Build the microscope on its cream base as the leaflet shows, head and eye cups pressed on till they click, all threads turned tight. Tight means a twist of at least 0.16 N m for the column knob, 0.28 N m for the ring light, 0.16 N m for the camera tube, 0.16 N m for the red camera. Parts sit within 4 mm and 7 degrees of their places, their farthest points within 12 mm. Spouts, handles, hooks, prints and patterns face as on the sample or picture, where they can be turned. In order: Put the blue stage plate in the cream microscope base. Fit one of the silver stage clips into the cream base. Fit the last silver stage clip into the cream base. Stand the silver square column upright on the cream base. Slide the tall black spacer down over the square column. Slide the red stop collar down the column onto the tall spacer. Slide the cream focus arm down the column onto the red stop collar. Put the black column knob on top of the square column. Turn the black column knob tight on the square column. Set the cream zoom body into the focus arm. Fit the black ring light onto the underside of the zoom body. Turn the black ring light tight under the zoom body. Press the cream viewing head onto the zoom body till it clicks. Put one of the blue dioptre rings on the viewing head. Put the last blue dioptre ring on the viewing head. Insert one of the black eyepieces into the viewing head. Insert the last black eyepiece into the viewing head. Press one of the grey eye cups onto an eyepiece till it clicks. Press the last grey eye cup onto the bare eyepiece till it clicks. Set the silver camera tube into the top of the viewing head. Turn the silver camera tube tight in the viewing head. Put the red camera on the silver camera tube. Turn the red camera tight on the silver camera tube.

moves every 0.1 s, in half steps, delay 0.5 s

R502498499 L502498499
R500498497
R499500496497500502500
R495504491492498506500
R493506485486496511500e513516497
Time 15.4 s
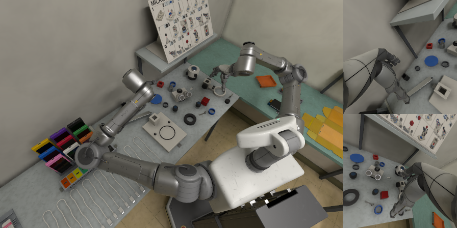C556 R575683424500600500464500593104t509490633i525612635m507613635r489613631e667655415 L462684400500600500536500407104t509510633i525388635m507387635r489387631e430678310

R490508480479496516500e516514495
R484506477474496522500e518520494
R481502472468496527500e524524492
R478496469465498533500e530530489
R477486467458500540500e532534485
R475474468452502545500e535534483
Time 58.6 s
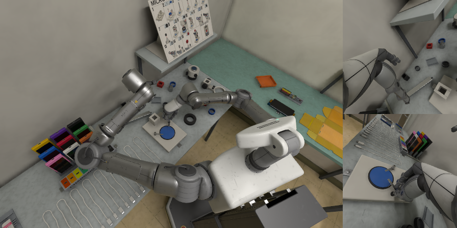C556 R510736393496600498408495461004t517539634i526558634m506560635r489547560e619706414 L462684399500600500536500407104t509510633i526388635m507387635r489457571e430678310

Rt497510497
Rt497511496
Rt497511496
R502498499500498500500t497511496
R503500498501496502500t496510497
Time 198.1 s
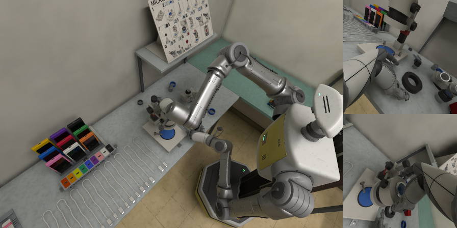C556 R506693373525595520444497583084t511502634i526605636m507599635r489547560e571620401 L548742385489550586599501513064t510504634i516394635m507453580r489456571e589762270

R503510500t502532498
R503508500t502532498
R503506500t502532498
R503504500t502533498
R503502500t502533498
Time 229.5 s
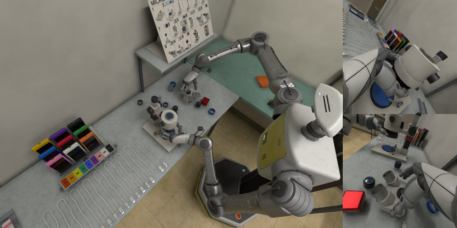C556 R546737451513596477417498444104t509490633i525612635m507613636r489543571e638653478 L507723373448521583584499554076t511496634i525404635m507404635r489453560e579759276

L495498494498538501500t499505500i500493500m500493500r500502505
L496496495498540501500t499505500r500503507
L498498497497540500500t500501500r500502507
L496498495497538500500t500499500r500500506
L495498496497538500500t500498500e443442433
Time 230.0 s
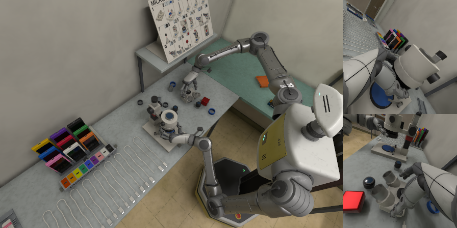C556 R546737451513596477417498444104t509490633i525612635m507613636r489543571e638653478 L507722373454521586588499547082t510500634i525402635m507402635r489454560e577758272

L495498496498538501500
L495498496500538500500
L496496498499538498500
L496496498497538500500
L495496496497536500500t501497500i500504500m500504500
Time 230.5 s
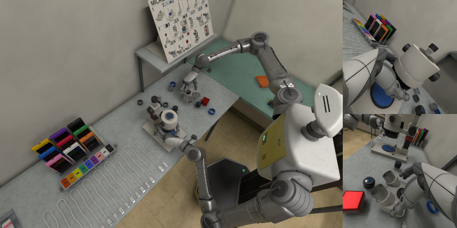C556 R546737451513596477417498444104t509490633i525612635m507613636r489543571e638653478 L507723373483523596598500517093t510505634i526395635m507395635r490457568e565749253

L495498496497530500500t501493500i500507500m500507500r500500501
L498498497498520501500t502490500i500510500m500510500
L499498496t502490500i500510500m500511500
Lt500498500i500499500m500500499
Lt500487501i500503501m500504500r500500498
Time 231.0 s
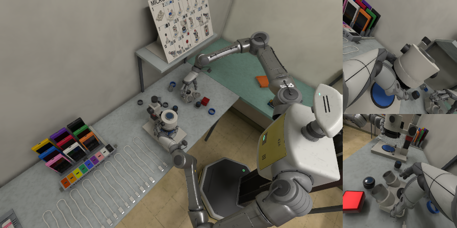C556 R546737451513597477417498444104t509490633i525612635m507613636r489543571e638653478 L507723373520524595598500480092t510503634i526395635m507395635r490456571e550731240

Lt501477500i499508501m500508499r500500497
Lt501473499i499512500m500512499r500500497
L500498497500498500500t501473498i499513499m500513498r500500497
L502498499500488500500t501473498r500500497
L505498496502478499500t501473498r500500497
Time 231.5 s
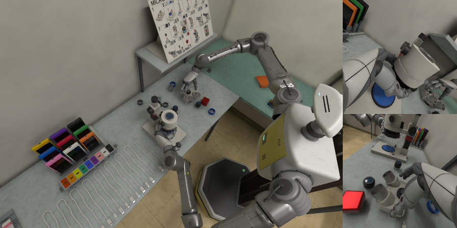C556 R546737451513596477417498444104t509490633i525612635m507613636r489543571e638653478 L506723373534525591594500465078t511498634i526404635m507403635r490456571e543719236

L508498497503470500500t501472498i499511500r500500497e545572526
L508498497503466500500t501472498m499512499r500499497e551578536
L508498497503464500500t501472498r500499497e557582547
L508498497503464500500t501472498r500499497e559578556
L507498499503462500500t501473498e558568561
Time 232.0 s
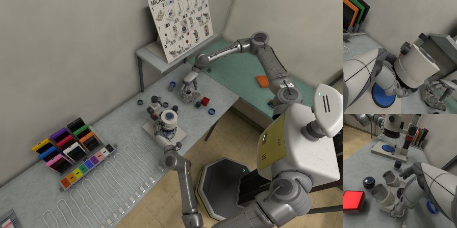C556 R546737451513596477417498444104t509490633i525612635m507613636r489543571e638653478 L506723373532526591594500467076t511496634i525405636m507404635r490456567e545722237

L507498499503462500500t501473498r499499498
L507498499503464500500t501473498i500512500
L507500499503464500500t501472498r500498499
L507498499504462502500t501472498e548540574
L506498501504462502500t500472498
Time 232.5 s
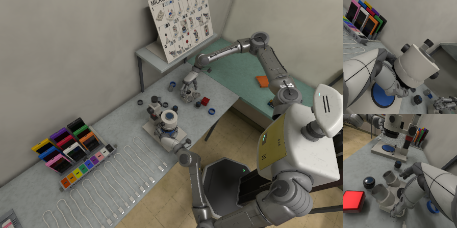C556 R546737451513596477417498444104t509490633i525612635m507613636r489543571e638653478 L507723373501524597600500499076t511496634i525404635m507403635r490455562e558742246

L506498501503464500500t500472498e537522573
L506498501503464500500t500480499i500508500m500508499e522510564
L507498502503468500500t500494500i500502500m500502500
L506498501501478502500t500501500i500499500m500499500
L502498499500498500500
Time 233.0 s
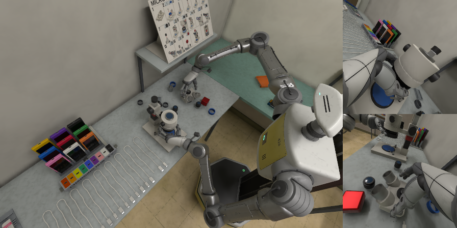C556 R546737451513596477417498444104t509490633i525612635m507613636r489543571e638653478 L507723373468523592594499533076t511496634i525405635m506404635r489453560e573755264

L498498497498518501500i500499500m500499500e479492466
L495498494498530501500t500500501i500499500m500499500
L495498494498536501500t500502500i500496500m500497500
L495498494498538501500t499506500i500492500m500493500r500502504e456476428
L496498495498538501500t499506499r500501505e451468427
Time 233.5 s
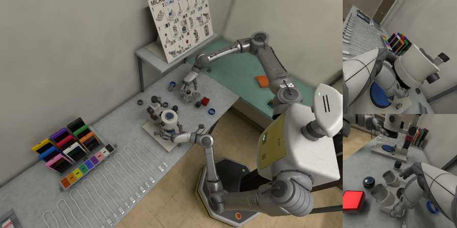C556 R546737451513596477417498444104t509490633i525612635m507613636r489543571e638653478 L507722373443521579581498559078t511498634i525404635m506403635r489453560e581759280

L496498495497538500500t499504500r500501506
L495498496499538498500t500499500r500501506
L495498496499538498500r500501505
L495496496498538501500r500502504e442438436
L495496496498538501500
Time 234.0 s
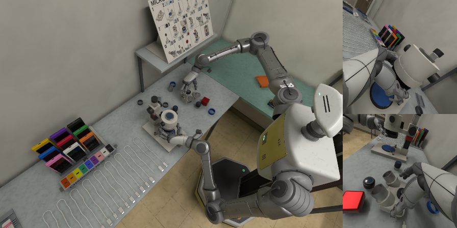C556 R546737451513596477417498444104t509490633i525612635m507613636r489543571e638653478 L507722373464522591593500537086t510501634i526399636m507399635r489453561e573756266

L495496496497538500500
L496498498497538500500r500500501
L495498496497536500500t500498500i500502500m500502500
L495496496498532501500t501495500i500505500m500506500
L495496496500526500500t501492500i500508500m500509500
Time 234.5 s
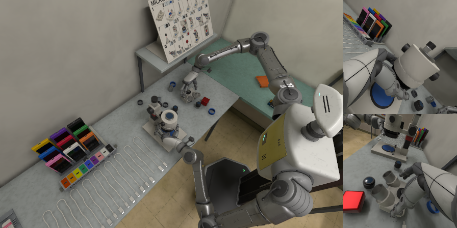C556 R546737451513596477417498444104t509490633i525612635m507613636r489543571e638653478 L507723373497523597600500503092t510503634i526395635m507395635r489456570e560744248

L498498497499514498500t502490500i500510500m500510500
Lt500501500i500510500m500505500
Li501500500m501500500
Lt501488501i500503501m500505500r500500499
Lt502475500i499507500m500509499r500500497
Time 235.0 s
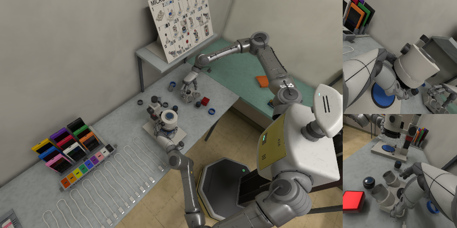C556 R546737451513596477417498444104t509490633i525612635m507613636r489543571e638653478 L506722373528525593596500471087t510501634i525397636m506398635r489457571e546724237

L503498498501498502500t502469498i499513499m499513498
L503498498501490502500t502471498i499513499r500500497
L506498498500480500500t502472498r500500497
L508498497502470499500t501472498r500500497
L508498497503464500500t501472498r500500497e555584538
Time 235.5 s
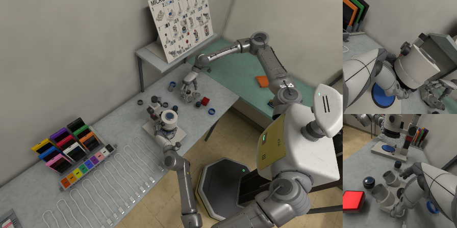C556 R546737451513596477417498444104t509490633i525612635m507613636r489543571e638653478 L506722373534525591594499465079t510499634i526404636m507403635r489457571e543719236

L509498498503462500500t501472498r500499497e557580547
L509498498503462500500t501472498r500499497
L507498499503462500500t501472498r500499497
L507498499504464502500t501472498
L507498499504464502500t501472498r500499498e554554569
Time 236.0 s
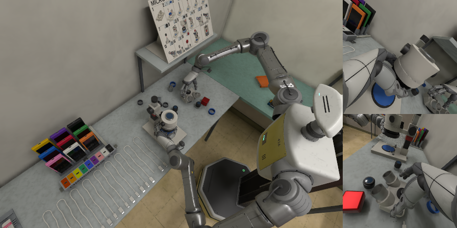C556 R546737451513596477417498444104t509490633i525612635m507613636r489543571e638653478 L506722373524526594597500475076t511497634i526405635m507404635r489456567e549729239

L507500499503462500500t501472498m500513499
L507498499503462500500t501472498r500498499
L507498502503462500500t501472498e543530575
L507498502503464500500t501472498
L507500502503466500500t500480499i500509500m500509499e521512562
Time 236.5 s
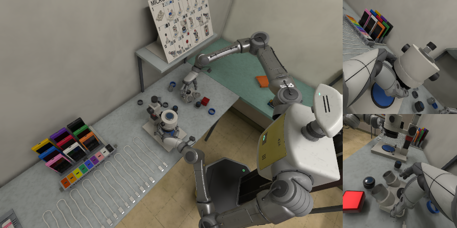C556 R546737451513596477417498444104t509490633i525612635m507613636r489543571e638653478 L507722373488524596599500513076t511497634i526405635m506404635r489455562e565748253

L507498502503468500500t500494500i500502500m500503500
L506498501501478502500t500501500i500499500m500499500r500501500
L502498499501498502500
L498498497498516501500i500499500m500499500e479492466
L495498494498530501500t500500501i500499500m500499500
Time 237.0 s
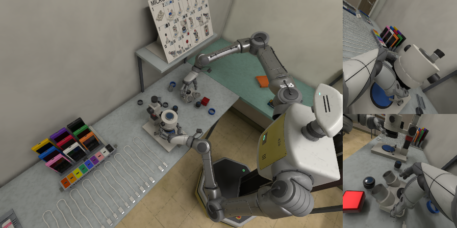C556 R546737451513596477417498444104t509490633i525612635m507613636r489543571e638653478 L507722373459522588590499543076t511497634i526405635m506404635r489453560e577758272

L495498494498536501500t500503500i500497500m500497500
L495498494498538501500t499506500i500491500m500493500r500501504e457474429
L496498495497538500500t499506499i500492500m500493500r500501506e452466428
L496498495497538500500t500503500r500501507
L495498496500538500500t500499500r500501506
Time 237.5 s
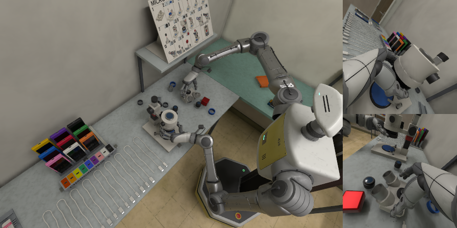C556 R546737451513596477417498444104t509490633i525612635m507613636r489543571e638653478 L507722373447521582584499555080t510499634i526404635m506403635r489454560e579759277

L495498496500538500500t500498500r500501505e446448433
L495496496497538500500r500501503
L495496496497538500500t500499500
L495496496498538501500
L495498496498538501500
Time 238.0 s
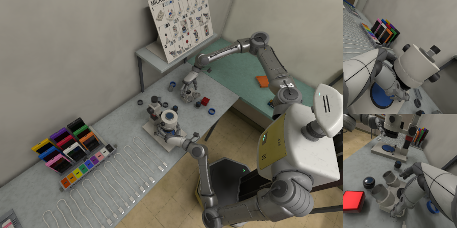C556 R546737451513596477417498444104t509490633i525612635m507613636r489543571e638653478 L507722373477523595597500524094t509505633i526395635m506395635r489455566e568752258

L495498496497536500500t500497500i500503500m500502500
L495496496497532500500t501494500i500506500m500506500
L495496496497524500500t501491500i500509500m500509500
L498496497500514500500t502490500i500510500m500511500
Lt500500501i500505500m500506500
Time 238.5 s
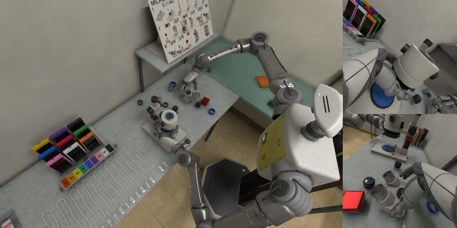C556 R546737451513596477417498444104t509490633i525612635m507613636r489543571e638653478 L507722373507524597600500493093t510503634i526395635m506395635r489457571e554737243

Lt500497500i500501500m500501500
L502498496t501486501i500505501m500505500r500500499
Lt502474499i499509500m500509499r500500497
Lt502469498i499513500m500513498
L499498496t502471498m500514498r500500497
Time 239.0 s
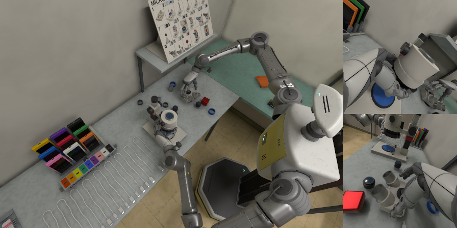C556 R546737451513596477417498444104t509490633i525612635m507613636r489543571e638653478 L506722373533525591594500465079t511498633i526404635m506402635r489457571e543719236

Lt501471498i499514500r500500497
Lt501471498r500500497
Lt501471498r500500497
Lt501471498r500499497
Lt501471498r500499497
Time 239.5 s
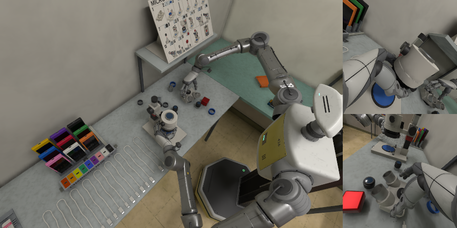C556 R546737451513596477417498444104t509490633i525612635m507613636r489543571e638653478 L506722373534525591594500465077t511497634i526404636m506402635r489456569e543719236

L502498496500492500500t501471498r500499497
L504498495500482500500t501471498r500499498
L506498495500474500500t501471498
L508498497503468500500t501471498r499498499e549576530
L508498497503464500500t501471498
